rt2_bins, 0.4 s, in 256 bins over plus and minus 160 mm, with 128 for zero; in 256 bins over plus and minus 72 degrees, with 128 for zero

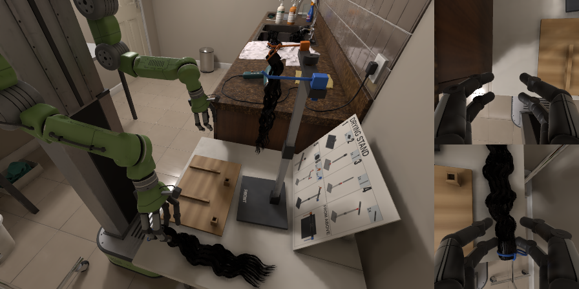R 361 -249 92, 34 -25 -91, 0 -96 26, 42, tips 18 -29 147, 18 29 146, -18 21 146, -18 -21 145. L 330 225 130, 26 10 -96, 1 -99 -10, 40, tips 19 28 147, 18 -28 147, -18 -28 147, -18 28 147. Base. Camera 574 -477 650, -21 73 -65, 96 28 0

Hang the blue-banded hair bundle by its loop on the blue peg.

0 149 153 192 103 131 137 171 128 128 128 128 128 128 128 128 128 128 128 128 128 128 128 128 128 128 175 128 128 128 128 128 128 128 128 128 128 128 128 128 128 128
